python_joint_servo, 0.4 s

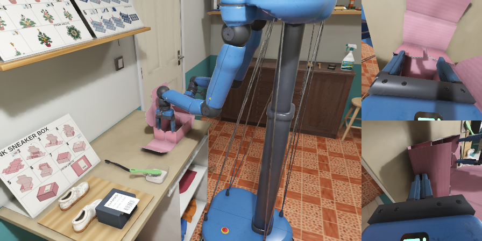R joints 18 10 75 45 -98 -14, 478 -181 91, 3 73 -69, 4 69 73, 6. L joints -17 11 87 0 -98 -73, 483 92 93, -1 1 -100, 100 -1 -1, 81. Torso joints 795. Base. Camera -153 1226 807, 38 -80 -46, -91 -41 -3
right.servo_j([0.312, 0.172, 1.314, 0.785, -1.707, -0.239])
right.gripper.move(0.006)
left.servo_j([-0.297, 0.190, 1.513, -0.002, -1.715, -1.281])
left.gripper.move(0.081)
torso.move(0.795)
base.move(0.000, 0.000, 0.000)

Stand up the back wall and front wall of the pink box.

right.servo_j([0.196, 0.151, 1.330, 0.811, -1.624, -0.159])
right.gripper.move(0.040)
left.servo_j([-0.293, 0.193, 1.495, 0.001, -1.701, -1.285])
